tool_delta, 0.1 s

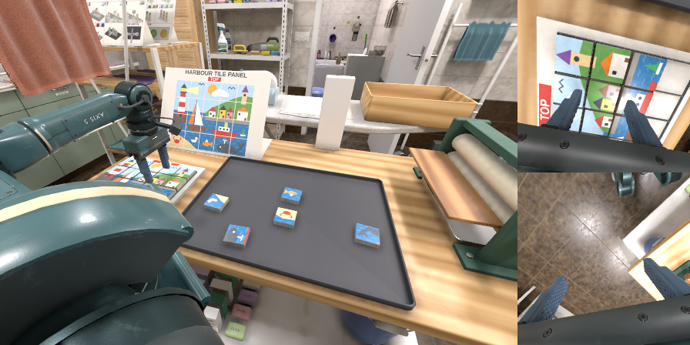R 486 98 -110, 0 100 0, -66 0 75, 110. L -288 343 518, 0 100 0, -31 0 -95, 62. Base. Head 49 34. Camera 1196, 0 56 83, 100 0 0

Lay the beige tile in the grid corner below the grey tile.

R500500500 L530502490499500514500
